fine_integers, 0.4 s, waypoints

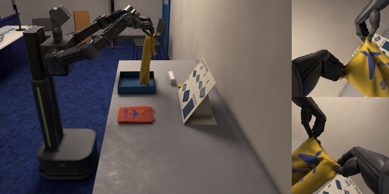R 690 -99 408, 44 20 -88, 79 38 48, 1, tips 14 34 104, 19 48 106, 4 46 106, -11 38 102, -23 41 92. L 689 44 408, 44 -20 -87, -80 36 -49, 0, tips 12 -31 104, 19 -43 106, 4 -43 107, -11 -38 102, -23 -40 92. Base. Camera 634 -1758 808, 2 89 -46, 100 -2 1
68982,-9851,40788,14974,23716,6052,85,1371,3362,10413,1857,4808,10649,391,4605,10591,-1056,3840,10203,-2290,4069,9223,68913,4390,40777,-15196,23546,-6157,0,1244,-3114,10427,1872,-4326,10589,406,-4305,10658,-1083,-3831,10238,-2278,-3999,9193,0,0,0

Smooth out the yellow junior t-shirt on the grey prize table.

70693,-9890,39972,14909,23846,5959,0,1796,6956,8181,1585,2378,9406,387,3387,9880,-1054,3929,10199,-2296,4063,9223,70600,4404,39964,-15291,23690,-5907,0,1797,-6810,8173,1422,-1814,9222,423,-2949,9858,-1079,-3815,10231,-2279,-4046,9187,-3,12,0
